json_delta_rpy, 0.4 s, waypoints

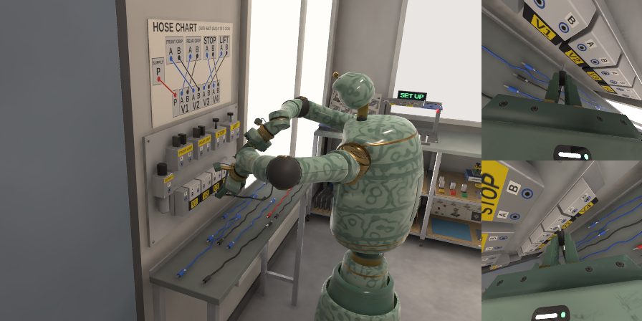R 514 135 291, 66 23 -72, -27 -82 -51, 12. L 526 279 183, 61 -17 -77, 28 -86 41, 12. Base. Camera -85 1476 773, 38 -86 -32, -91 -41 3

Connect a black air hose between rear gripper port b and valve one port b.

{"right": {"position": {"x": 13.3, "y": 84.2, "z": 33.1}, "rotation": {"roll": 4.5, "pitch": -4.6, "yaw": 10.8}, "grip": 0.00}, "left": {"position": {"x": 7.6, "y": 32.3, "z": 10.9}, "rotation": {"roll": -2.9, "pitch": -5.3, "yaw": -10.3}, "grip": 0.00}, "base": {"forward": 0.1, "left": -0.1, "turn_left": 0.0}}
